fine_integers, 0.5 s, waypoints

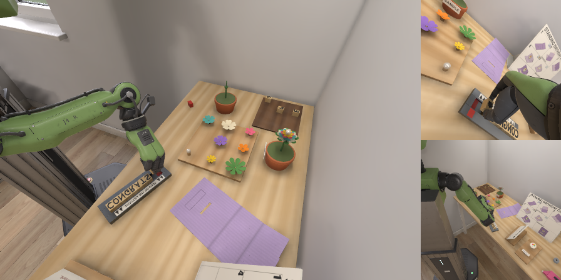R 269 -406 60, -24 4 -97, 24 -97 -10, 12, tips 15 28 124, 15 64 126, 7 45 64, -11 42 57. Base. Camera 237 -799 565, 36 57 -74, 85 -53 -1
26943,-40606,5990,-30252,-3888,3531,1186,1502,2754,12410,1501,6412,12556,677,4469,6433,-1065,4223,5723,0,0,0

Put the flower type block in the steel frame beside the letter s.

26909,-40523,5753,-30226,-3853,3535,0,1402,3554,12210,1604,5598,12356,674,4478,6436,-1068,4226,5715,0,0,1
